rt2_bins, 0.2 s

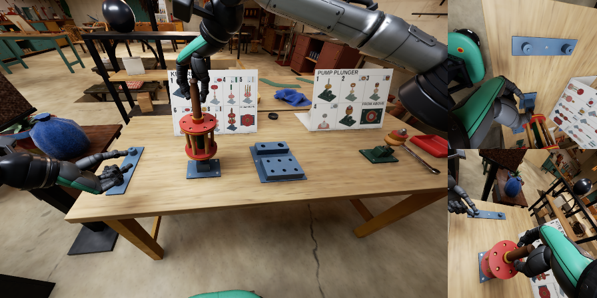R 556 29 1083, 0 -1 -100, 64 77 -1, 28, tips 14 26 124, 24 68 125, 6 69 125, -10 40 64, -22 40 57. L 478 239 933, 68 -72 -14, 9 -11 99, 18, tips 15 -24 125, 15 -70 126, 6 -43 74, -10 -40 66, -22 -39 59. Base. Head -5 32. Camera 170 -8 1247, 73 -7 -68, -9 -100 2

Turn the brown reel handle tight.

0 129 128 128 128 128 213 178 129 127 128 128 128 128 128 128 128 128 129 130 128 128 128 128 128 128 128 128 128 208 128 128 128 128 128 128 128 128 128 128 128 128 128 128 128 128 128 128 128 128
